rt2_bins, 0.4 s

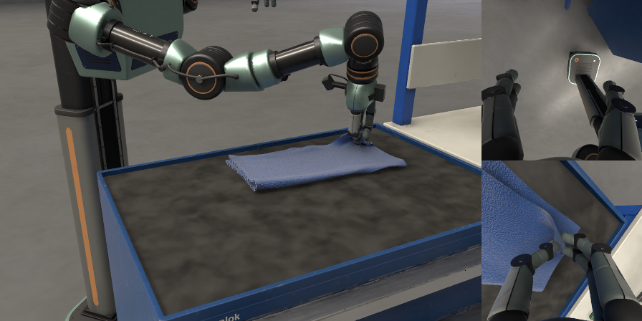R 680 -115 996, 0 35 -94, 17 92 34, 1, tips 0 -11 147, 12 8 147, -12 7 148. L 314 327 1220, 0 0 -100, 0 -100 0, 126, tips 0 75 145, 12 -74 147, -12 -74 147. Camera 785 -1105 1350, -33 86 -39, 94 35 -1

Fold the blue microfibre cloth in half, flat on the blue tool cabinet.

0 128 129 129 128 128 128 182 128 110 129 128 145 129 128 147 129 128 128 128 128 128 128 0 128 128 128 128 128 128 128 128 128
